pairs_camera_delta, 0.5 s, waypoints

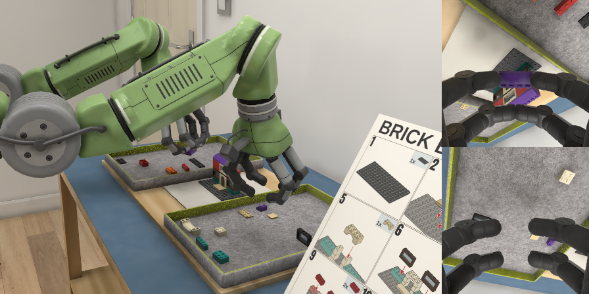R 77 79 816, 14 86 48, -79 -20 58, 23, tips 18 -20 130, 18 20 130, -18 20 130, -18 -20 130. L -54 4 1057, 39 89 23, 39 -38 84, 25, tips 19 20 131, 18 -21 131, -18 -5 130, -18 6 130. Base. Camera 425, 1 -95 -31

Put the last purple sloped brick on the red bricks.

R: position x=+0 y=+0 z=+0 thumb thumb_x=+0 thumb_y=+0 thumb_z=+1 index index_x=+0 index_y=+0 index_z=+0 middle middle_x=+0 middle_y=+0 middle_z=+0 ring ring_x=+0 ring_y=+1 ring_z=+0 | L: position x=+83 y=+9 z=-49 rotation rx=-1.1 ry=-39.7 rz=-21.2 grip=-15 thumb thumb_x=+0 thumb_y=-7 thumb_z=-4 index index_x=+0 index_y=+10 index_z=-5 middle middle_x=+0 middle_y=+9 middle_z=-5 ring ring_x=+0 ring_y=-8 ring_z=-5 | base forward=+0 left=+0 turn_left=+0.0
